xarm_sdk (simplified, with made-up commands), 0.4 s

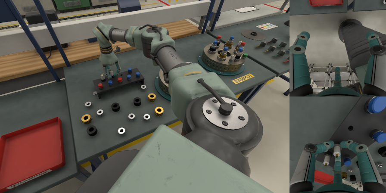R 600 -449 68, 1 0 -100, -93 36 0, 20, tips 0 -19 145, 14 8 146, -15 9 146. L 356 126 364, 0 0 -100, 0 -100 0, 142, tips 0 82 147, 71 -41 147, -71 -41 147. Base. Head -53 49. Camera 74 -64 588, 39 -53 -75, -80 -60 0
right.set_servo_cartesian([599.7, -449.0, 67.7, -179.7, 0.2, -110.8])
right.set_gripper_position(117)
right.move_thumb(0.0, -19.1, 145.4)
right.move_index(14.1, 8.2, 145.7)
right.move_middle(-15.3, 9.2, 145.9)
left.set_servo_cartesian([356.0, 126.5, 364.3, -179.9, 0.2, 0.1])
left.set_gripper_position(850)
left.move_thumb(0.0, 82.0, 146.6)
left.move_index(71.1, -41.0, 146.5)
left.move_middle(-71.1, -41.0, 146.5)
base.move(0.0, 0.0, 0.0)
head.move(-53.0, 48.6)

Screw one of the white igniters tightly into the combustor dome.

right.set_servo_cartesian([561.6, -482.9, 136.5, -179.8, 0.3, -99.8])
right.set_gripper_position(27)
right.move_thumb(0.0, 0.3, 134.7)
right.move_index(-10.5, -6.2, 128.5)
right.move_middle(9.8, -5.7, 128.8)
left.set_servo_cartesian([355.5, 126.6, 364.4, -179.9, 0.2, 0.1])
base.move(0.0, -0.1, 0.0)
